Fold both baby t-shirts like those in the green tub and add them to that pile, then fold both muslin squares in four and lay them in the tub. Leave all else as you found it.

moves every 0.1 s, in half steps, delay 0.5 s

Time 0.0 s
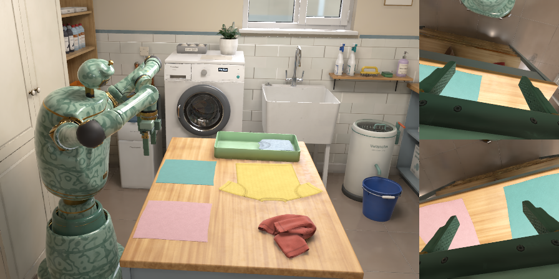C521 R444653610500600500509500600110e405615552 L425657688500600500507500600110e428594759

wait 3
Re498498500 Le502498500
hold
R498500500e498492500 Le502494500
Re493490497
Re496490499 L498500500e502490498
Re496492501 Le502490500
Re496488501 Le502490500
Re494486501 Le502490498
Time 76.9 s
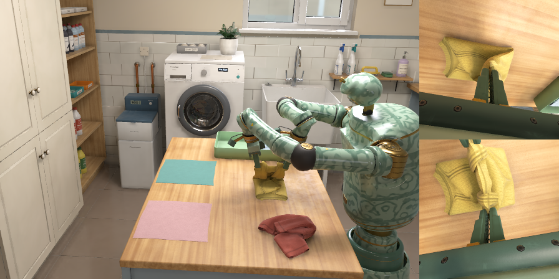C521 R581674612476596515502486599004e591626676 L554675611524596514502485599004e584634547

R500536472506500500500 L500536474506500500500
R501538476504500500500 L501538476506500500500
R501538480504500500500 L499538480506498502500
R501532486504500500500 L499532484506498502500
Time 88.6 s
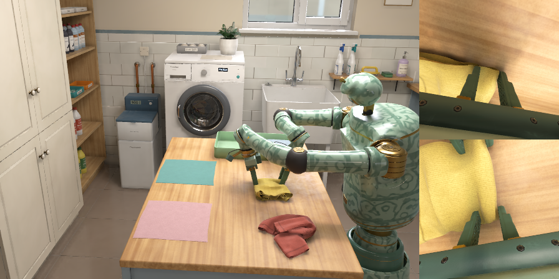C521 R580695622474596495502505600031e592645696 L554696621526596495502505600031e583644566

hold
hold
hold
hold
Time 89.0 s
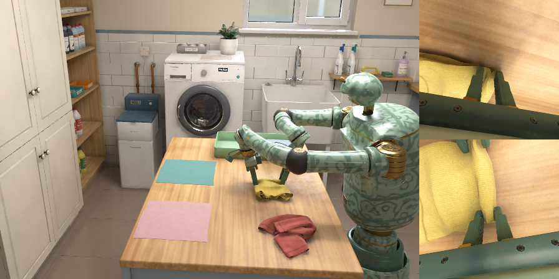C521 R580695620474596495502505600018e591645694 L554696619526596495502505600018e583644565

R500504496502500500491 L500502496500500500491
R502504494502500500491 L500502492500500500491
R502504496500500500492 L500504494500500500492
R500504498500500498495
R500504500
hold
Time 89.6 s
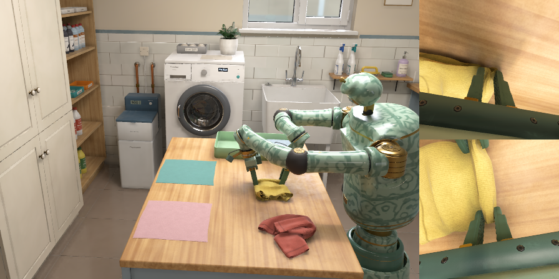C521 R580695620474596495502506600018e591645694 L554696619526596495502505600018e583644564

hold
L500502498
hold
hold
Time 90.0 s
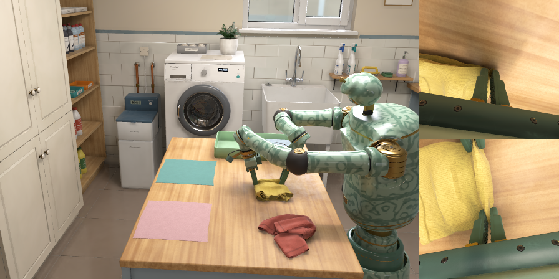C521 R580695619474596495502505600007e591645694 L554696619526596495502505600007e583644564

R500494500502500500500 L500492498502500500500
R502480498504500500500 L502480496
R502466496506500500500 L502464494504500502500
R502456494508500500500 L502454494506500502500
R501452490 L502452492506500500495
R501452488504500500500 L501454488
R501454484 L501454482502500500500
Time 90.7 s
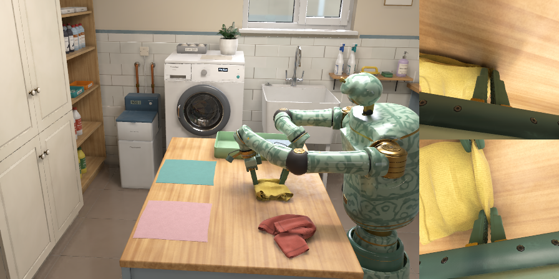C521 R580694619474597496502505600007e591643693 L553695618526596496502504600007e583643563

R501456478e501476476 L501454478
R502458474e500478472 L500456474
R500458472e502472468 L500458472
R500462472e502476470 L500462472
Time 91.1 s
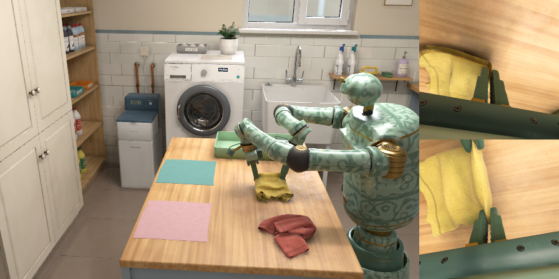C521 R580685617474597500502501600007e591635689 L553685617526597499502500600005e583637559

R500460470 L502462470
R502464468 L502464468
R502466466500500502500 L500464466
R500474472 L500474472
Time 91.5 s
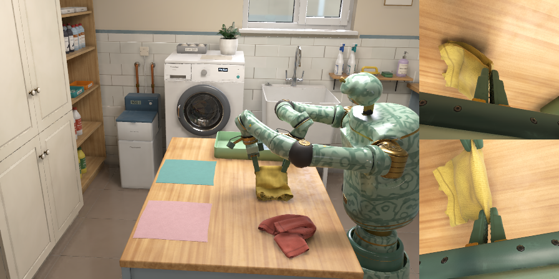C521 R580675612475597501502500600007e591629683 L553676612526597500501500600005e583631554

R501482480 L501482480
R501490490 L501490490
hold
hold
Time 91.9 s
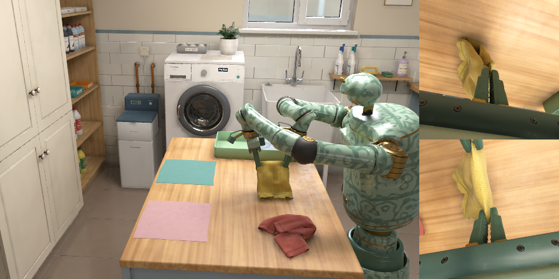C521 R579667605474597501502500600007e592623675 L553667605526597500501499600005e585625549

hold
hold
R502496500 L502496500
R502484500e510470501 L502484500e506480504
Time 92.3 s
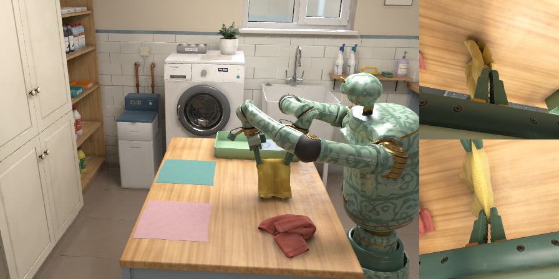C521 R579663602474597501502500600007e593621672 L553664601526597500501500600005e585623547

R504468500e518444503 L504466500e512464507
R506454500500500502500e524432503 L506452500500500502500e515456509
R504446502e524430503 L504448500e515456511
R500448502e524434501 L500448500e515458513
R500452500e522440501 L500454502e513458513
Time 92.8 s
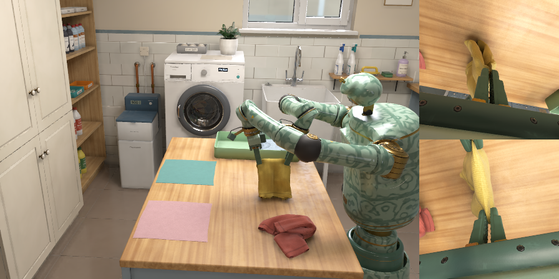C521 R579663602474597501502500600007e593619673 L553664601526597500501500600005e586622547

R502456500e520444499 L500456500e513458513
R502456500e520444499 L500456500e513458513
R500456500e520444499 L500456500e513458515
R500456500e518446499 L500458500e513458515
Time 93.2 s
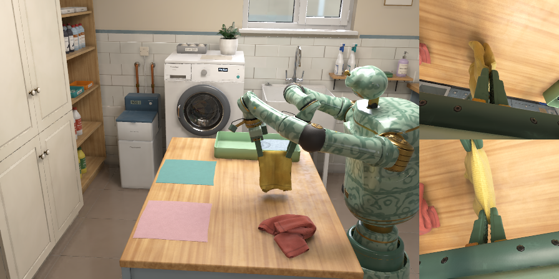C521 R580652602473596501502500600007e599603673 L554653601525597500502500600005e589611550

R500464500e516450497 L500466502e511464515
R500478500500500498500e514460497 L500478500e507476512
Re508476498 L498492500500500500500
R498498500
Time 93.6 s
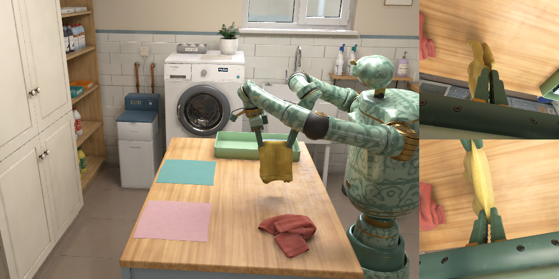C521 R580642602473596501502500600007e603591673 L554643601526597500502500600005e592602553

L500500500
hold
hold
hold
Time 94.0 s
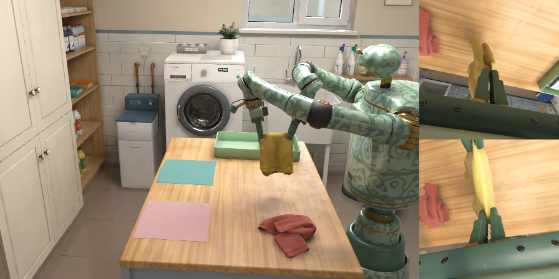C521 R580636602474597500502500600007e606582672 L553637601526597500502500600005e594596556

hold
hold
hold
hold
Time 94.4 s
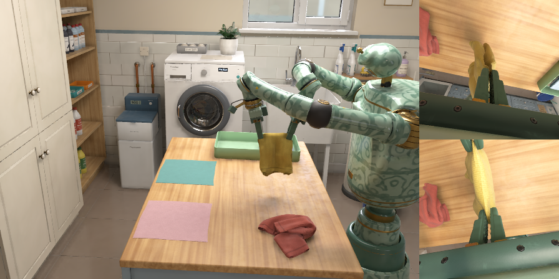C521 R579636602474597500501500600007e606582672 L553637601526597500502500600005e594597556

hold
hold
hold
R502498506500494500500 L500498500500494500500
R501500514500488500500 L500498502500488500500
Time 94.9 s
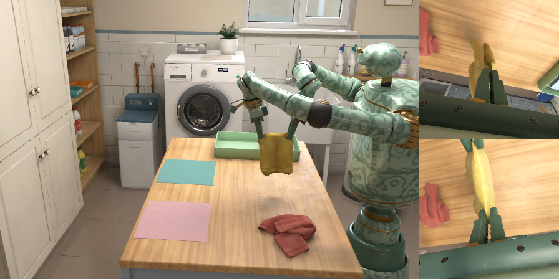C521 R579636602474597500501500600007e606582672 L553637601526597500502500600005e594596556

R497500522500482500500 L500500504500482500500
R498500526502476500500 L500500506500476500500
R496500526502474500500 L500500504500474500500
R496500528500474500500 L502498504502474500500
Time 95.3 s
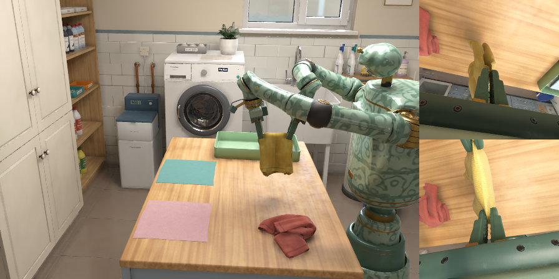C521 R579636602474597500501500600007e606582673 L553637601526597500501500600005e594596556

R496500528500474500500 L502498504502474500500
R496500526500474500500 L500500506500474500500
R494500526500474500500 L500500506500474500500
R494500526500474500500 L502500506500474500500
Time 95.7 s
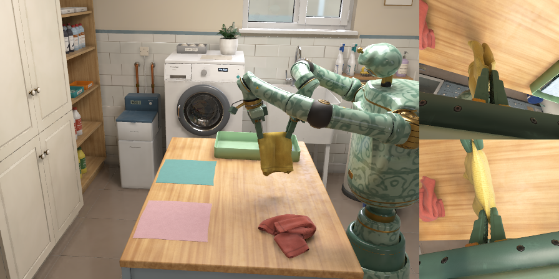C521 R578636607474597497485500599007e606582680 L553637602525597503486500599004e594596555

R492500527500474500500 L504500506500474500500
R492500527500474500500 L504500506500474498500
R492500527500474500500 L504498506500474498500
R491500525500474500500 L506498506500474500500
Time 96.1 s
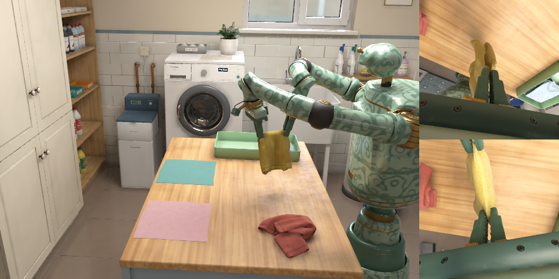C521 R577637613475597491466500594007e606584689 L553637603524597509466500594004e594596552

R491500525500474500500 L506500506500474500500
R491500525500474500500 L506500508502474500500
R489500525500474500500 L506500508502474500500
R489500523500474500500 L506500508500474500500
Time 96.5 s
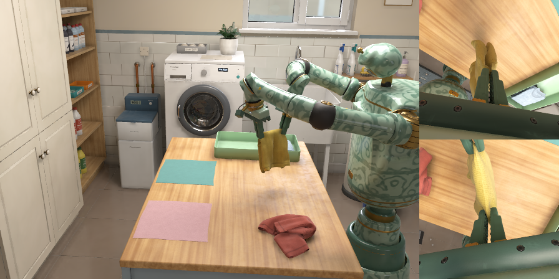C521 R575637619478597486448500585006e606585697 L553638604522597513448500585004e595596549

R487500523500474500500 L507500510500472500500
R489500523500474500500 L509500509500474498500
R487500523500474500500 L509500509500474498500
R487500523500474500500 L509500511500474500500
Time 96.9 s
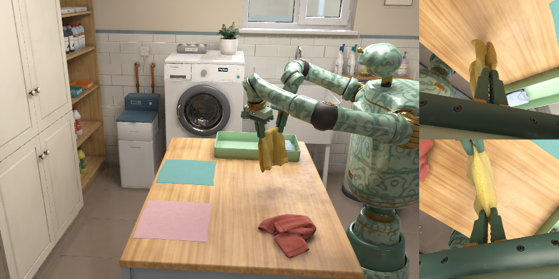C521 R573637624481596482432500573006e608587703 L554638605519597518432500573004e595595545

R487500523500472500500 L509500509500474500500
R487500521500472500500 L509498509500472500500
R487500519502474500500 L509500511502474500500
R487500519500474500500 L509500513500474500500
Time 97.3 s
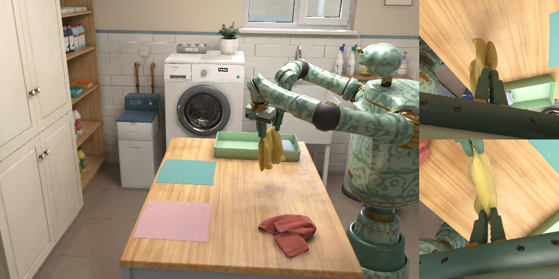C521 R570637629485596479419500558006e609588707 L556638607515597521419500558004e596594543

R487500519500474500500 L511500513500474500500
R487500521500474500500 L511500513500474500500
R487500517500474500500 L511500513500474498500
R487500515500476502500 L509500513500476500500
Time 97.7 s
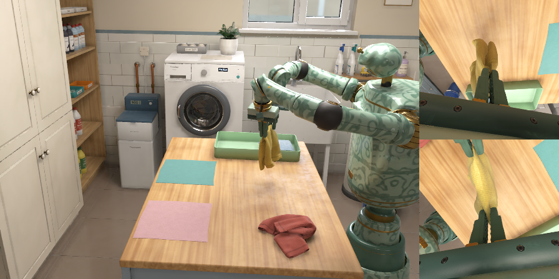C521 R567638634490597476408500540006e609589709 L557638610510597524408500540004e597593541

R491500513500480502500 L509500511502480500500e506484498
R493498510500484500500 L506498508502484500500e504488498
L504498504e502494500
R500500500 Le498502502
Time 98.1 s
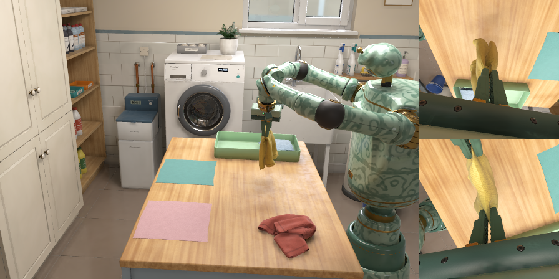C521 R564638639495597474402500521006e609590710 L559639613505597525402500521004e598591540

hold
hold
hold
hold
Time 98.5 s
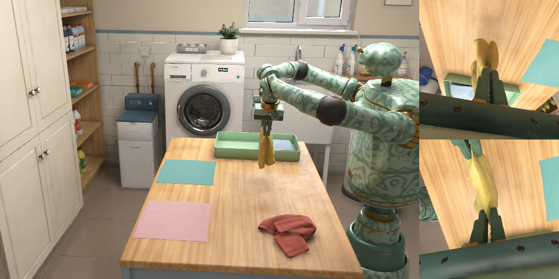C521 R561638641498596474400500507006e609590710 L561639615502597526400500507004e598589540

hold
hold
hold
hold
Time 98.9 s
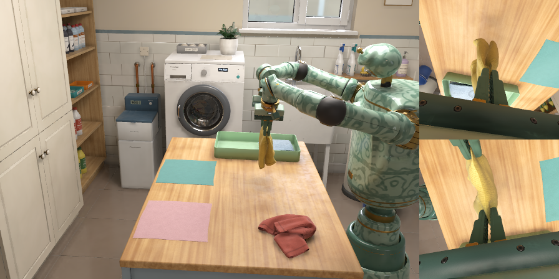C521 R561638641498597474400500507006e609590710 L561639615502597526400500508004e598589540

R502498500500498500500
hold
hold
hold
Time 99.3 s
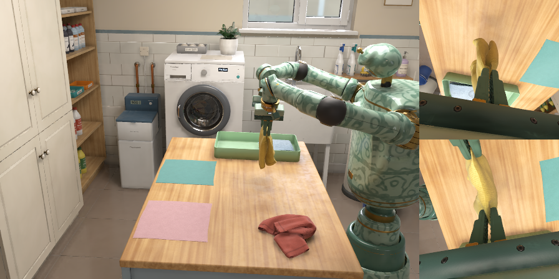C521 R561638641498597474400500507006e609590710 L561639615502597526400500508004e598589540

hold
hold
hold
hold
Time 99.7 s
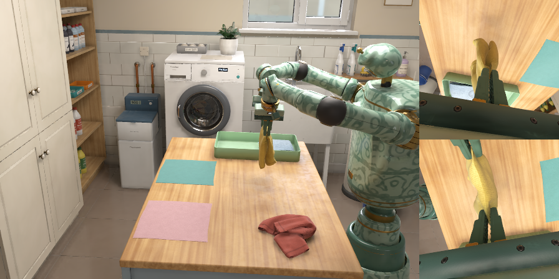C521 R561638641498597474400500507006e609590710 L561639615502597526400500508004e598589540

hold
R492492500 L494492500
R484486501 L486484501
R482482501 L482482501
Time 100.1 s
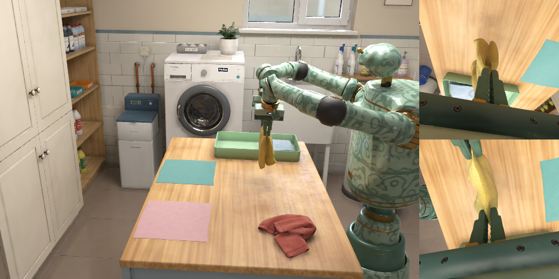C521 R561638641498597474400500507006e609590710 L561639615502597526400500508004e598589540

R484482503 L482482503
R484482501 L484482503
R484482501 L484482501
L490488501
R498496500
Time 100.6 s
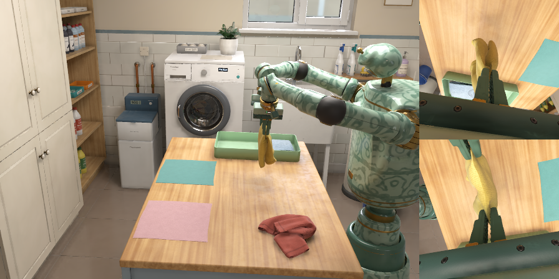C521 R558636641498597474400500507006e609589708 L558637615502597526400500508004e598589542

hold
hold
hold
hold
